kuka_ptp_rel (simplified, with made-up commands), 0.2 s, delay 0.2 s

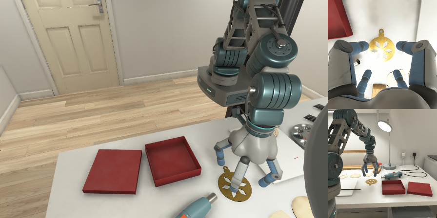R joints -60 -6 33 91 0 57 -61, 310 540 836, 0 -1 -100, -62 79 0, 95, tips 0 -56 157, 57 0 157, 0 57 158, -57 0 158. Torso joints 513. Camera 604 783 1287, -22 -77 -59, -96 28 -1

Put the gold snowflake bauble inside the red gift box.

PTP_REL {A1 0.20, A2 -0.25, A3 2.09, A4 0.98, A5 0.02, A6 -3.08, A7 0.03}
